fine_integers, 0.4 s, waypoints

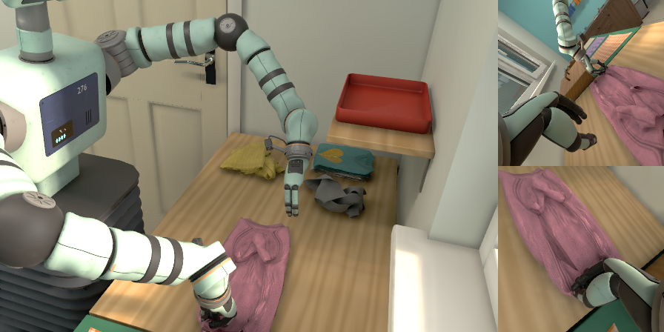R 483 -178 25, -58 0 -81, 76 35 -55, 0, tips 13 40 101, 19 44 104, 4 48 104. L 594 97 133, 12 -13 -98, -14 98 -14, 28, tips 12 -19 105, 17 -59 105, 3 -59 105. Base. Camera 719 -689 723, -24 82 -52, 95 30 2
48294,-17836,2538,-14739,-21302,4752,0,1263,4036,10137,1925,4354,10398,371,4799,10425,59408,9677,13306,-2231,30151,-2061,2768,1241,-1901,10468,1740,-5923,10539,337,-5936,10527,0,0,0

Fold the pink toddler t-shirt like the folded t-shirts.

46537,-17881,2777,-15054,-22202,4122,0,1444,5169,9600,1704,3353,9920,375,4302,10178,59419,9673,13300,-2229,30148,-2056,2784,1252,-1877,10470,1737,-5938,10541,340,-5942,10523,-2,-13,-3
